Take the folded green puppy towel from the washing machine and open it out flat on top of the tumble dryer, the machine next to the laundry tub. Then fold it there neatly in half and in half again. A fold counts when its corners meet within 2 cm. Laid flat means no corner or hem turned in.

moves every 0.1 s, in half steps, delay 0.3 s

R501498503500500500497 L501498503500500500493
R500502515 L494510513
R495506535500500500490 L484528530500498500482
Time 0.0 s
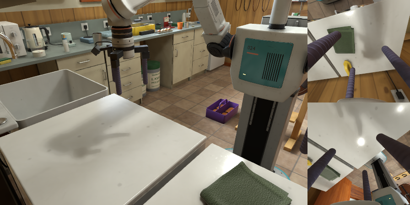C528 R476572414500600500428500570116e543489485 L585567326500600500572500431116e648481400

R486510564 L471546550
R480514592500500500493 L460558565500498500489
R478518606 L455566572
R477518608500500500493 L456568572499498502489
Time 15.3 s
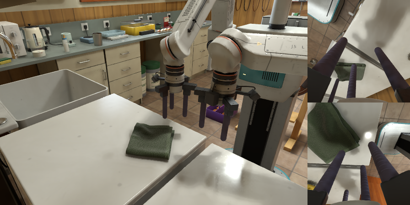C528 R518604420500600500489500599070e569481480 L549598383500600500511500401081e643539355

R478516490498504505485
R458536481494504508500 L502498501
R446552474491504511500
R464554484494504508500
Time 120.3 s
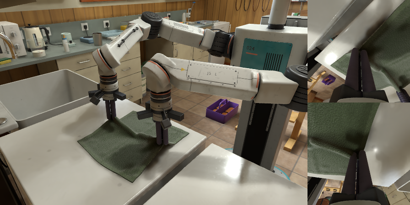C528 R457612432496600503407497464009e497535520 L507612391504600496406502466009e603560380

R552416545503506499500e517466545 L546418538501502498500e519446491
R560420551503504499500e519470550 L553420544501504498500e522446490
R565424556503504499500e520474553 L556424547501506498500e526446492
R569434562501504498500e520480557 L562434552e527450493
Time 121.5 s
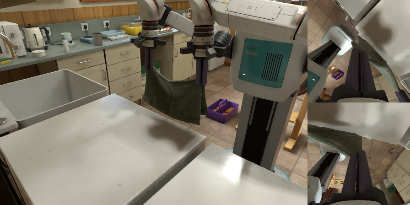C528 R497574469495600503404496471009e510524562 L544574424503600496404502472009e621528371

R508498506e498504499
hold
hold
hold
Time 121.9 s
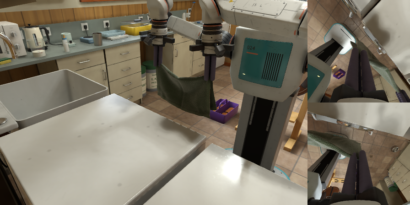C528 R504574477496600503404497472009e511532570 L552574431504600496404502472009e623526370

hold
hold
R504498502
hold
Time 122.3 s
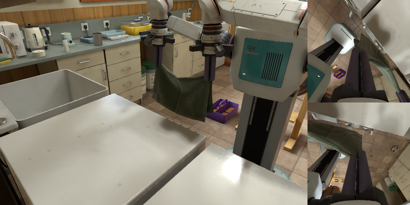C528 R504574477496600503404497472009e511532570 L552574431504600496404503472009e623526370

hold
R502498501
hold
hold
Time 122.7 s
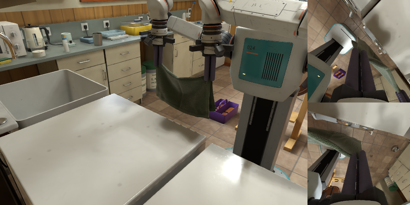C528 R505574477496600503404497472009e511532571 L552574431504600496404503472009e623526370

hold
hold
hold
hold
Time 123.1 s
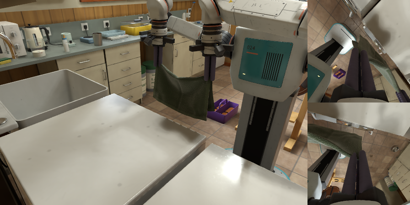C528 R504575477496600503404497472009e511532571 L552574431504600496404503472009e623526370

hold
hold
hold
hold
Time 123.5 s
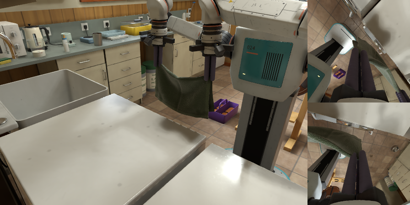C528 R504575477496600503404497472009e511532571 L552574431504600496404503472009e623526370

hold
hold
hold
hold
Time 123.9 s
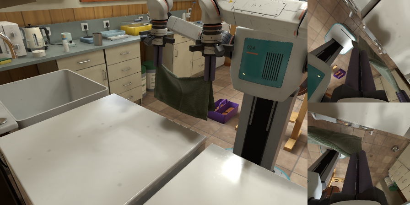C528 R504575477496600503404497472009e511532571 L552574431504600496404503472009e623526370

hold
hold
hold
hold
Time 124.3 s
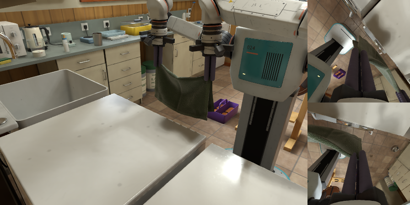C528 R504575477496600503404497472009e511532571 L552574431504600496404503472009e623526370

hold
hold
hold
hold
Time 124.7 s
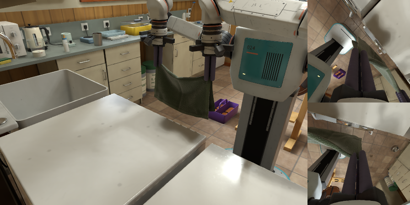C528 R504575477496600503404497472009e511532571 L552574431504600496404503472009e623526370

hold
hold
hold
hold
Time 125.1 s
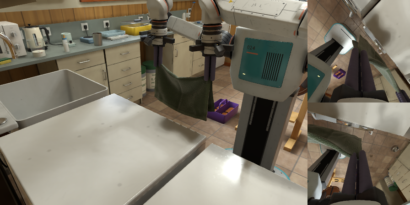C528 R504575477496600503404497472009e511532571 L552574431504600496404503472009e623526370

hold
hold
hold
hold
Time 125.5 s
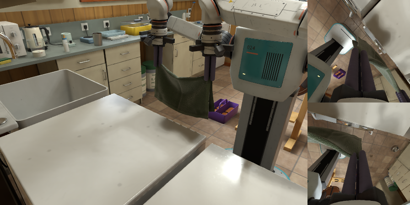C528 R504575477496600503404497472009e511532571 L552574431504600496404503472009e623526370

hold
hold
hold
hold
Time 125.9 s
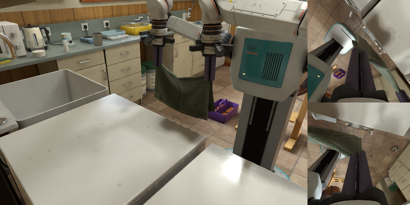C528 R504575477496600503404497472009e511532571 L552574431504600496404503472009e623526370

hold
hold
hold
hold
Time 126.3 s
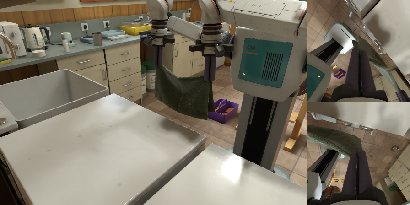C528 R504575477496600503404497472009e511532571 L552574431504600496404503472009e623526370

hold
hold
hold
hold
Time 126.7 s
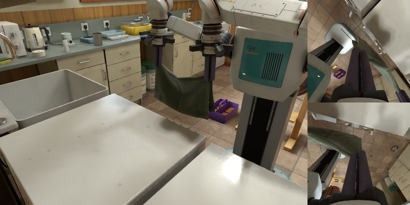C528 R504575477496600503404497472009e511532571 L552574431504600496404503472009e623526370

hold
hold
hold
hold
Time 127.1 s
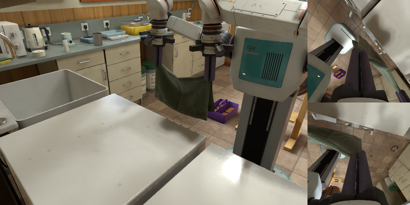C528 R504575477496600503404497472009e511532571 L552574431504600496404503472009e623526370

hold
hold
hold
R499518497 L500518496
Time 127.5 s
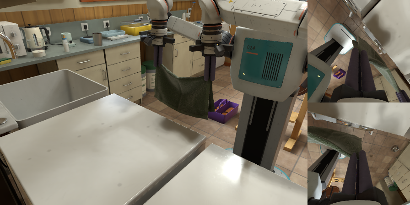C528 R504575477496600503404497472009e511532571 L552574431504600496404503472009e623526370

R493542490 L493542490
R486562483 L486562483e488550488
R478570475 L478570475e484566486
R467556461 L465558460e488560488
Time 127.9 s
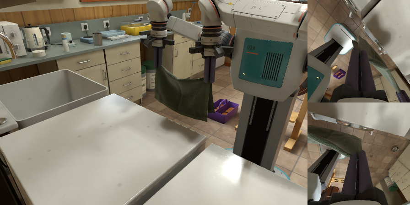C528 R504578476496600503404497472009e511533570 L551578431504600496404503472009e623527370

R453538448 L453542448e484548497
R448528441499500502500 L448530441e485542500
R445524438 L445526438e483540503
R445522438 L445524438e479538508
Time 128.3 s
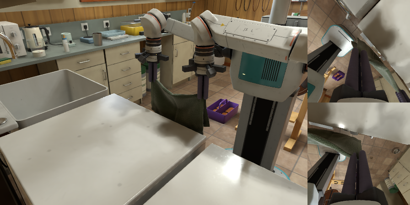C528 R497592469497600504404498472009e508535566 L544591423504600497404503472009e620538367

R444524440 L444526440e477536512
R446530440 L447530443e476538513
R449538442 L449538444e473544516
R450544445 L452544446e472546518
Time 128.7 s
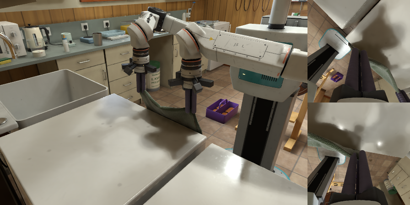C528 R484598456497600504404498472009e503531552 L531598410505600497404504472009e616547368

R453546448 L453548448e476544520
R456546452 L456548452e472542523
R461544454 L461546456
R467540461 L468542464
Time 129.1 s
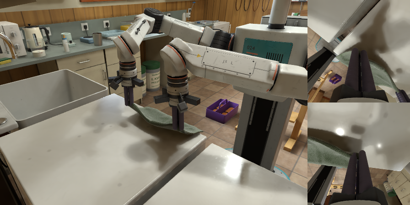C528 R471610442497600504404498472009e499532534 L518609396505600497404504472009e610558373

R473532468 L474534471
R480524476 L479524478e481522522
R488516483 L485516484e485518519
R495506491 L495510491e490514513
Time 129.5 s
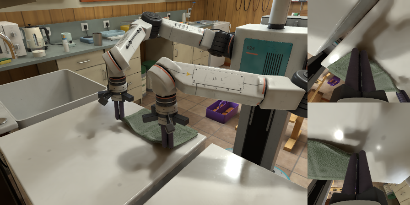C528 R463619434497600504404498472009e497535525 L511619388505600497404504472009e606563377

R501500498e497512492 Le495506506
hold
hold
R501496498 L501494498
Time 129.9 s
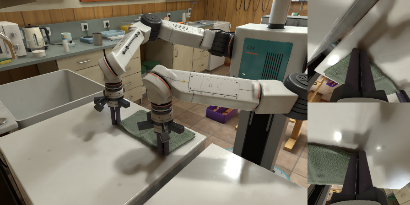C528 R460622431496600503404497472009e497537519 L508622385504600496404503472009e603566380

R501494498500500500533 L501492498500500500533
R502494501
hold
hold
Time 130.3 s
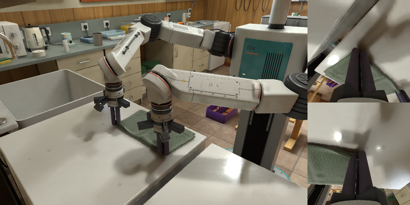C528 R460622431496600503404497472009e496538520 L507622385504600496404503472009e603566380

R503496499
hold
R504492500500500500506 L504492502502500501506
R504468502499500497500 L504468502503502503500
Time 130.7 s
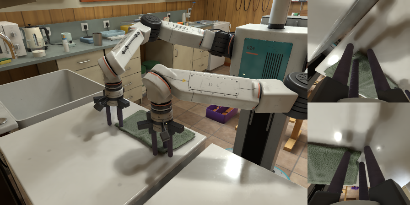C528 R460622431496600503404497472042e496538520 L507621385504600496404503472042e603566380

R508442506495500496508 L508442506505506504508
R526434520495500496500 L529434528505516504500e518482480
R543440537495500496506 L549442551505526504506e533492466
R551460547 L563462564504532502500e535496465
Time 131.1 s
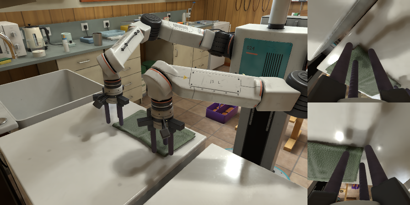C528 R460617431498600502404499472053e497537520 L507617385503600498404502474053e604564379

R557480554501500498506 L569480571500534500506e533502471
R560490556 L572492574501536498500e529506476
R560490556501500498504 L574492575501538498504e524504480
R553490548 L566492567501532498500e517500486
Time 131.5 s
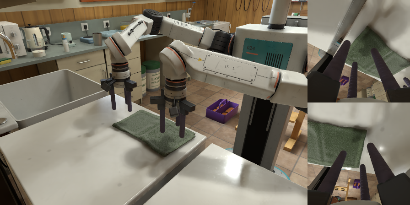C528 R469606439500600499404499472067e498532532 L518606397499600500400499494067e611561371

R542492539 L553492552501526498500e510500492
R525496522 L531496529502516496500e503502497
R510498507 L511500509
hold
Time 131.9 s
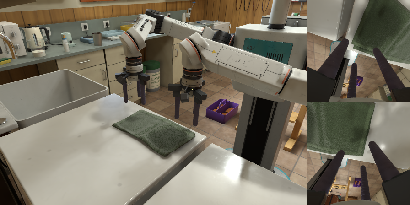C528 R481604451500600499404500472073e501533546 L533604412499600499402499520072e617561366

hold
L504502500500506500497
L506508501501516498493
L507518499503526497500
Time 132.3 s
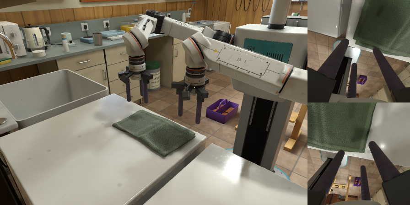C528 R483605452501600500404500472073e501534549 L535605414500600500403500524072e618561366

L508524497504534495488
L509526495502536495500e495540506
L510524498502536496495e498540505
L510524498502538496500e497538507
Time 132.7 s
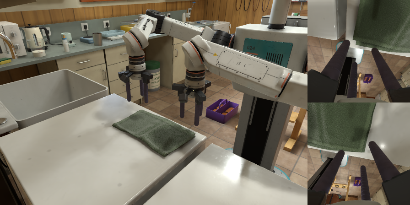C528 R483604452501600500404501472073e501534549 L536608414502600501408502538061e618563366

L509524495502538496495
L509526495502536495500
L509526495502534495500
L507518499502528496500
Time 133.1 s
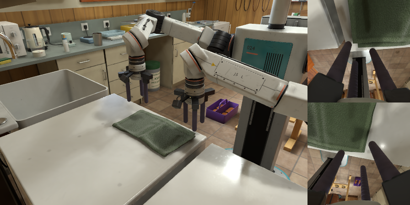C528 R483604452501600500404501472073e501534549 L537614413506600502423504564051e618571367

L506512501501518498500
L504504500500510500500
L503500499500504500497
hold
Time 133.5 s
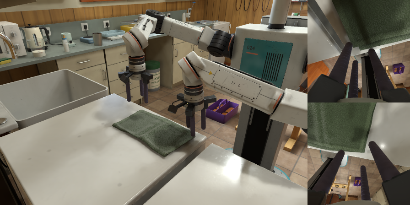C528 R483605452501600500404501472073e501534549 L538619413510599501440505580050e617577368

hold
hold
hold
L503510499500502500500
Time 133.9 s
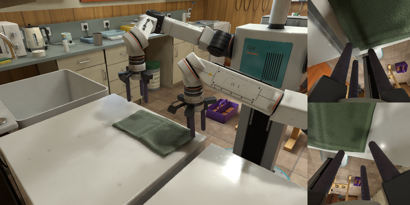C528 R483605452501600500404501472073e501534549 L538619412511599501443505582047e617577368

L503520499500504500500
L503516499500504500500
L502504501499500502493
L503498503499492502500
L504500506500486500500
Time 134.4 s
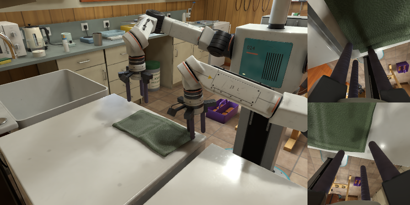C528 R483605452501600500404501472073e501534549 L538622412511599501444505583047e618579368

L504500506500484500497
L504498506500482500492
L504498506500478500500
L504500506500478500500
